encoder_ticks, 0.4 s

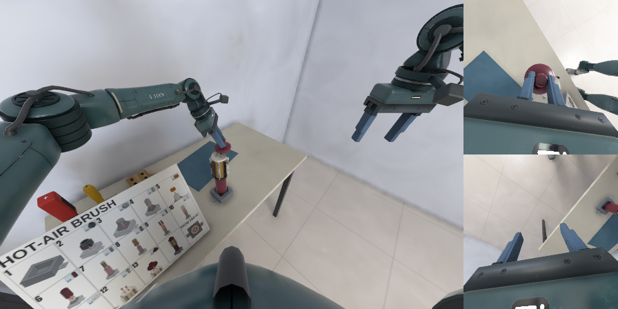R joints 136 61 -122 96 -69 96 -150, 442 -360 414, 1 0 -100, 0 100 0, 75. L joints 98 18 -104 58 -54 68 123, 592 37 290, -1 -46 -89, -100 1 1, 24. Torso joints 432. Base. Head 0 40. Camera 114 0 630, 76 0 -64, 0 -100 0
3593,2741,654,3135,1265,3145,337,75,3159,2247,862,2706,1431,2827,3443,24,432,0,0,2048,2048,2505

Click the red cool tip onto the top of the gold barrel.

3593,2741,654,3134,1265,3145,335,75,3125,2361,900,2828,1460,2761,3415,0,432,0,0,2048,2048,2504
